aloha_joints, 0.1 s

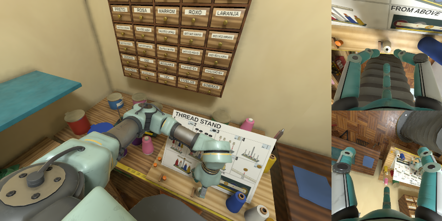R joints 155 56 -114 103 -110 149 76, 336 -340 1404, 0 0 -100, 0 100 0, 142, tips 0 -82 147, 71 41 147, -71 41 147. L joints 67 24 -90 118 -150 113 12, 370 55 942, 0 0 -100, 71 -71 0, 37, tips 0 27 146, 23 -14 146, -23 -13 147. Torso joints 491. Base. Camera 96 45 1536, 63 43 -65, 57 -82 0
[1.169, 0.412, -1.564, 2.067, -2.615, 1.970, 0.213, 0.26, 0.000, 0.027, 0.146, 0.023, -0.014, 0.146, -0.023, -0.013, 0.147, 2.705, 0.980, -1.991, 1.791, -1.919, 2.601, 1.334, 1.00, 0.000, -0.082, 0.147, 0.071, 0.041, 0.147, -0.071, 0.041, 0.147, 0.491, 0.000, 0.000, 0.000]

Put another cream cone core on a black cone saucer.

[1.138, 0.407, -1.593, 2.036, -2.635, 1.917, 0.227, 0.26, 0.000, 0.027, 0.146, 0.023, -0.013, 0.146, -0.023, -0.013, 0.146, 2.702, 0.981, -1.988, 1.793, -1.918, 2.599, 1.338, 1.00, 0.000, -0.082, 0.147, 0.071, 0.041, 0.147, -0.071, 0.041, 0.147, 0.491, 0.000, 0.000, 0.000]
